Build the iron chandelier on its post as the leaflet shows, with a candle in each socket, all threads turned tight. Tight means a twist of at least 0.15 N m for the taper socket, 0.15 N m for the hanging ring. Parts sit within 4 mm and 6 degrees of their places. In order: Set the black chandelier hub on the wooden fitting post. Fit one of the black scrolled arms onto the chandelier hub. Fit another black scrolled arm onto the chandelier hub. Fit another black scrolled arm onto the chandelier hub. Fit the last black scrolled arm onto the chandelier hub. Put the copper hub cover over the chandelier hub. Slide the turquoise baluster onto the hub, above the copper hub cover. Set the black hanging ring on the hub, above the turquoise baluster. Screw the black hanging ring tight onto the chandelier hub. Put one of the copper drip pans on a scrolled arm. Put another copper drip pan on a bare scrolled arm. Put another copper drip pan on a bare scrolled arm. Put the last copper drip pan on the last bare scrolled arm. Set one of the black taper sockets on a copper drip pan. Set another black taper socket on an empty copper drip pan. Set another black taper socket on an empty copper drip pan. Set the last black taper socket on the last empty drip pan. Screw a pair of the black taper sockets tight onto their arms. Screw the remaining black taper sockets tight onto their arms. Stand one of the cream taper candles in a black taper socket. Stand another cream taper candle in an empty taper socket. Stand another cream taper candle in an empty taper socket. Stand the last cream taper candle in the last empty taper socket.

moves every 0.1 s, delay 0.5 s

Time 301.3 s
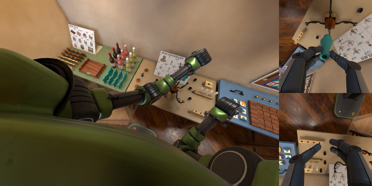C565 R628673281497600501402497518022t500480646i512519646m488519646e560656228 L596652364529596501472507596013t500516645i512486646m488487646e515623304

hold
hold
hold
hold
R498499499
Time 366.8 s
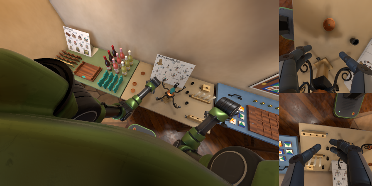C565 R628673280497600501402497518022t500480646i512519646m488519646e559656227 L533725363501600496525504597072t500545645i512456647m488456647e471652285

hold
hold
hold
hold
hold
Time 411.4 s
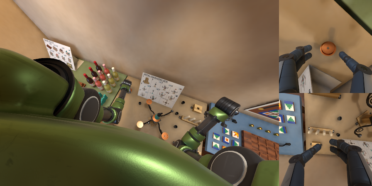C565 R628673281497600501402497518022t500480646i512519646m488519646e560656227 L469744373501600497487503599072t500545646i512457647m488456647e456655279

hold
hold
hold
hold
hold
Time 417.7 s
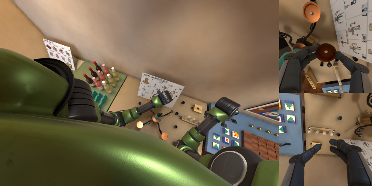C565 R627673281497600501402497518022t500480646i512519646m488519646e559656227 L556695312497600498572503569047t500535645i512470646m488471647e466655270

L518507487
hold
hold
L499499499
hold
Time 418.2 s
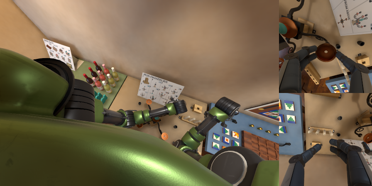C565 R627673281497600501402497518022t500480646i512519646m488519646e559656227 L578700298497600498579504562047t500535645i512470646m488471647e481651271

hold
hold
hold
hold
hold
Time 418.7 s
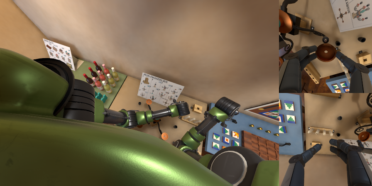C565 R627673281497600501402497518022t500480646i512519646m488519646e559656227 L580701297497600498579503561047t500535645i512470646m488471647e483651271

hold
hold
L498499500
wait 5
L492505504
L487511509499500500500
L485516510
L488517509
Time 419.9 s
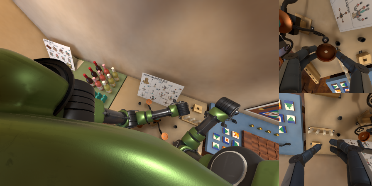C565 R627673281497600501402497518022t500480646i512519646m488519646e559656227 L580701297497600498579503561047t500535645i512470646m488471647e482651271

L491516505
L495512502
L497509500
L499508500
L499508499i500511498m500511497
L499508499
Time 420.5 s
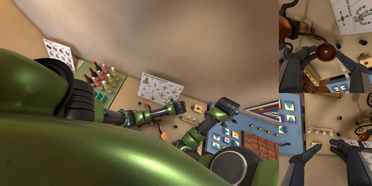C565 R627673281497600501402497518022t500480646i512519646m488519646e559656227 L576706300497600497579504561047t500535645i512470646m488471647e479652271

hold
hold
hold
hold
Rt500491500i500509500m500509500 Lt500493499i500506499m500506499
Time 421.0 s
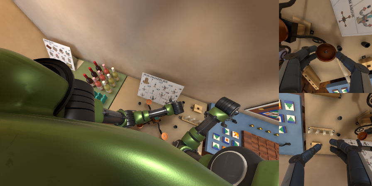C565 R627673281497600501402497518022t500480646i512519646m488519646e559656227 L575710300497600497579504561047t500535645i512470646m488471647e478652271

Rt500487500i500513500m500513500 Lt500501500i500501500m500501500
Lt500502500i500499500m500499500
Lt500502500i500497500m500497500
Lt500503500i500496500m500496500
Lt500507500i500489500m500489500
Ri500501500 Lt500511500i500487500m500486500
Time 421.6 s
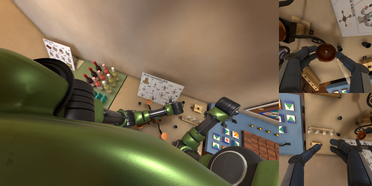C565 R627673281497600501402497518034t500474646i512524646m488525646e559656227 L575711300497600497579504561048t500536645i512470647m488470647e479652271

Lt500507500m500489500
hold
hold
R496503503500499500500 L498493500
R490509509500497500500 L498482500500499500500m500499500
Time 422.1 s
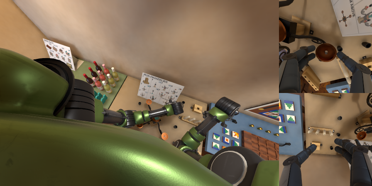C565 R627673281497600501402497518047t500467646i512531646m488532646e559656227 L575711300497600497579504561065t500543645i512461647m488461647e479652271

R484521516500495501500 L490471503500495500500
R478533521500494501500 L477464509500488500500
R474544523500493501500 L461465516500482500500
R471551523500492501500 L447470521500477500500
R471555522501491501500 L439476525500474500500
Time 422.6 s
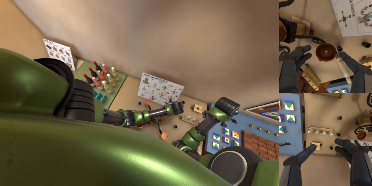C565 R627674282497600501401497517048t500467646i512532646m488532646e559656227 L575709300497600497579504561074t500547645i512455647m488455647e478652271

R472557520501491501500 L434481527500472500500
R474558519501491501500 L433485527500471501500
R475559518501491501500 L432487527500470501500
R476560517501492501500 L432488527500469501500
R476560515501492501500 L432489528501468501500
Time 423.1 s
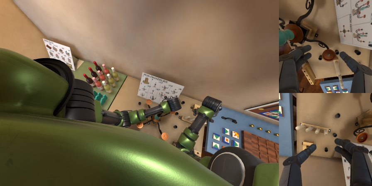C565 R617692291495600500400495506048t500467646i512532646m488532646e555656223 L560696307499600496562504578075t500547645i512455647m488455647e468655270

R477560513501493501500 L432490528501468501500
R479559512501494501500 L432490528501468501500
R482554510501495501500 L432489528500468502500
R486546507 L432489528500468502500
R490533504500498500500 L432489527500469501500
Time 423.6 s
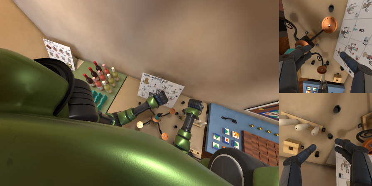C565 R607716299494600499400494494048t500467646i512532646m488532646e555656221 L533691318501600496524504597075t500547645i512455647m488455647e454656265

R494519502 L432488527501469501500
L432488527501470501500
L432487527500471502500
L433487527500472502500
L433486528500473502500
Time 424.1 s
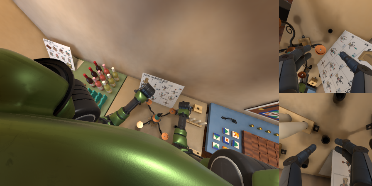C565 R601738303493600499401492488048t500467646i512532646m488532646e556656224 L506686330502600496480504598075t500547645i512455647m488455647e448656259

L433486528500475501500
L433485528500477501500
L433485527500479501500
L434484527501481502500
L439485524501485502500
